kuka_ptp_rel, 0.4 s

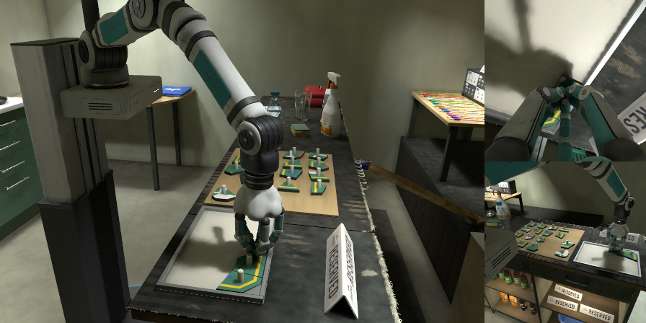R joints 40 63 67 0 50 -9, 569 -431 37, -1 0 -100, 85 -52 -1, 8, tips 0 -11 147, 11 -4 147, 7 10 147, -7 10 147, -12 -3 147. Torso joints 911. Base. Camera 614 -1094 505, -11 92 -38, 99 12 0

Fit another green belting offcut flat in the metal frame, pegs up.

PTP_REL {A1 0.01, A2 0.21, A3 -0.20, A4 0.00, A5 -0.01, A6 -0.02}
GRIP(17.7)
SET_thumb({thumb_x 0.0, thumb_y -10.6, thumb_z 1.5})
SET_index({index_x 9.9, index_y -2.9, index_z 1.5})
SET_middle({middle_x 6.1, middle_y 8.1, middle_z 1.6})
SET_ring({ring_x -5.9, ring_y 9.2, ring_z 1.6})
SET_little({little_x -9.3, little_y -2.9, little_z 1.4})
